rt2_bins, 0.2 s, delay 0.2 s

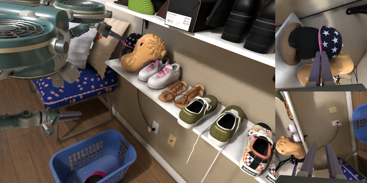R 196 -34 803, 69 65 -32, -44 3 -90, 25. L 301 544 1039, 93 8 -36, 36 0 93, 2. Camera 498 -675 1421, -3 84 -55, 99 11 12

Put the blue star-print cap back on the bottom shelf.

0 128 128 128 128 128 128 175 128 128 128 128 128 128 159
